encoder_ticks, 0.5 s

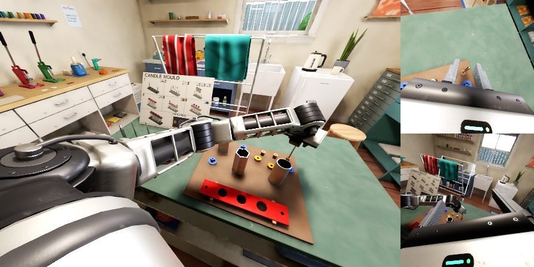R joints 53 56 -2 137 -102 64 3, 394 -161 457, 74 67 -7, 63 -66 40, 110. L joints 67 10 -62 70 -148 74 45, 652 32 120, 64 -8 -76, -13 -99 0, 36. Torso joints 434. Base. Head 41 38. Camera 105 57 460, 60 52 -61, 66 -75 0
2649,2687,2021,3610,892,2776,2077,110,2815,2165,1345,2849,369,2885,2556,36,434,0,0,2048,2517,2475

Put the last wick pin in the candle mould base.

2649,2687,2021,3610,892,2776,2077,110,2815,2165,1345,2849,369,2884,2556,0,434,0,0,2048,2515,2475
